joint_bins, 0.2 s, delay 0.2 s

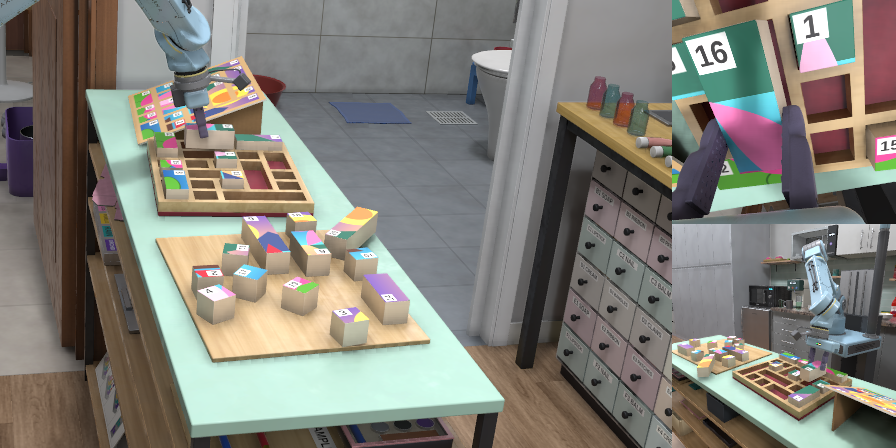R joints -22 50 28 91 -59 46 -127, 546 369 84, 24 4 -97, 18 -98 1, 38. Torso joints 485. Base. Camera 678 -1659 763, 6 92 -39, 99 -3 10

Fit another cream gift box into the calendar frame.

128 128 128 128 128 127 129 116 128 128 128 128
